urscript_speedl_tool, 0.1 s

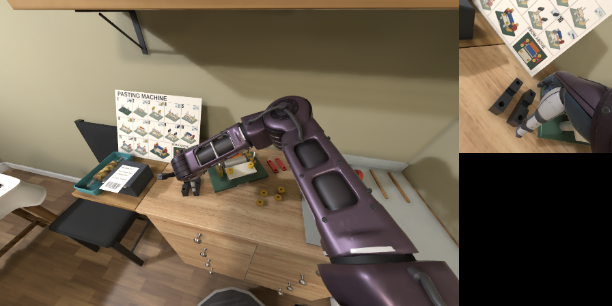R -129 470 360, 0 100 -1, -4 1 100, 60, tips 12 -10 103, 13 89 104, 5 37 67, -9 34 55, -18 33 50. Base. Camera 528, 0 68 73, 100 0 0

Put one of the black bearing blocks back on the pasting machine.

speedl(in_tool([0.000, 0.000, 0.000, 0.00, 0.00, 0.00]), a=5)
rq_move(63)
set_thumb([0.000, 0.000, 0.000])
set_index([0.000, 0.000, 0.000])
set_middle([0.002, 0.002, -0.014])
set_ring([0.000, 0.000, 0.000])
set_little([0.000, 0.000, 0.000])
set_base([0.000, 0.000, 0.00])
